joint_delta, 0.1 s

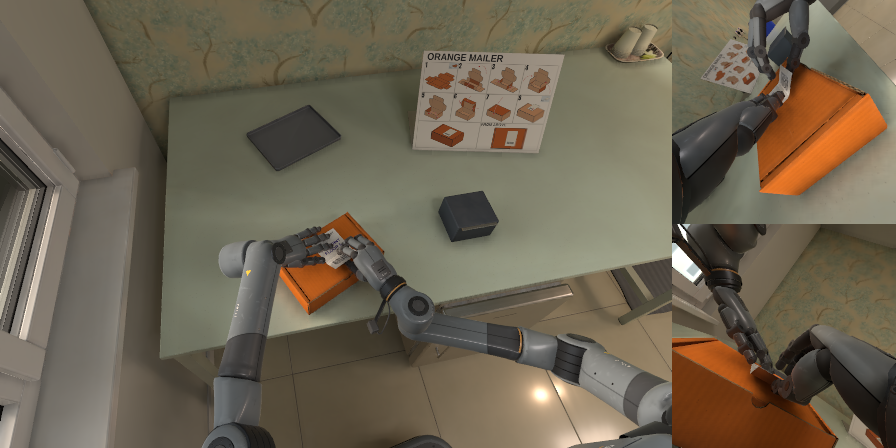R joints 30 18 -56 86 -53 -40 93, 638 87 1104, 72 26 -64, 62 15 77, 16, tips 17 29 124, 25 61 125, 6 62 124, -14 61 121. L joints 49 49 -41 75 96 -60 -61, 685 207 1053, 20 -5 -98, -24 96 -10, 29, tips 58 -103 74, 33 -144 95, 6 -153 101, -22 -144 97. Torso joints 812. Base. Camera 223 277 1938, 51 -20 -84, -34 -94 2

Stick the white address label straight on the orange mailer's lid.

R501500501503504499496511t499493499i500505500m500503500r500504500 L502499493500493498503497t500500500i500502503m500502502 B500500500
